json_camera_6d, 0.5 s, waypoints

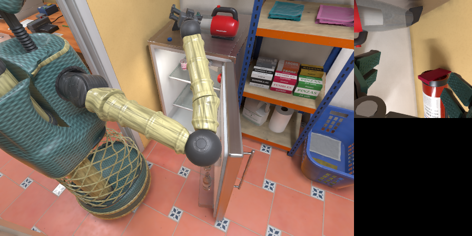R 39 -511 968, -7 -69 72, -96 -16 -24, 112. Camera 1541, -9 -65 -75
{"arm": {"position": [0.039, -0.511, 0.968], "rotation": [-0.282, 0.702, 0.654, -0.957, -0.157, -0.245], "gripper": 0.112}}

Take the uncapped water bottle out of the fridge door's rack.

{"arm": {"position": [-0.041, -0.457, 1.056], "rotation": [-0.333, 0.912, 0.240, -0.922, -0.262, -0.284], "gripper": 0.105}}
